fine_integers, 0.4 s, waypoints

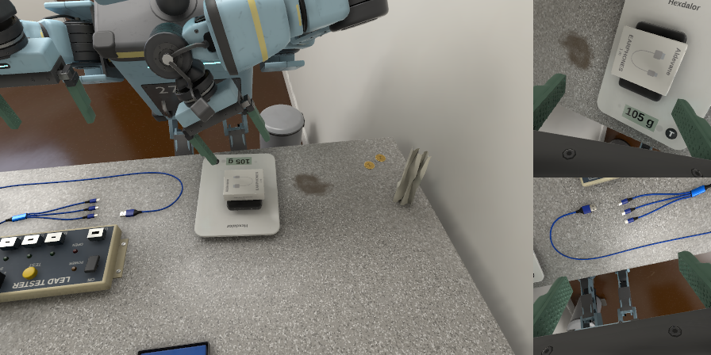R 426 -194 1133, 0 0 -100, 0 -100 0, 110. L 432 108 1034, 17 43 -89, 0 -90 -43, 110. Camera 872 112 1462, -63 8 -77, 12 99 0
42591,-19368,113305,-31412,22,8,11000,43208,10772,103413,-26850,552,-2245,11000

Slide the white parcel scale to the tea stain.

42579,-19370,113309,-31412,21,4,11000,43117,12058,108658,-26839,560,-2223,11000
